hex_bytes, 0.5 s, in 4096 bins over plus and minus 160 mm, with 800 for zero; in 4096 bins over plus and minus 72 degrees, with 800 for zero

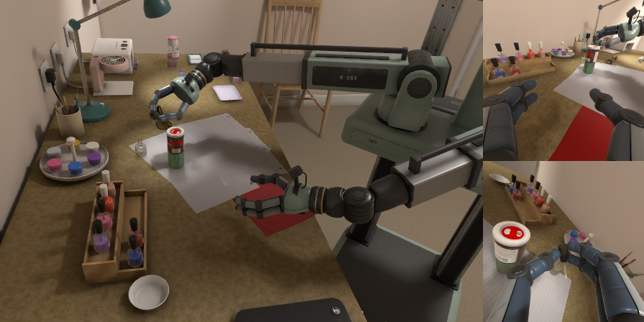R -192 523 923, -58 36 -73, -77 -52 36, 9, tips 0 -13 145, 12 14 147, -12 13 146. L 65 560 657, -91 23 36, 37 0 93, 80, tips 0 49 145, 12 -48 147, -12 -48 147. Camera 656, 5 58 81, 100 -8 0

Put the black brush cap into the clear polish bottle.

80A91D96771693EAF2FFF8008008008008008008008008008007FF8008008008005CE800800800800800800800800800
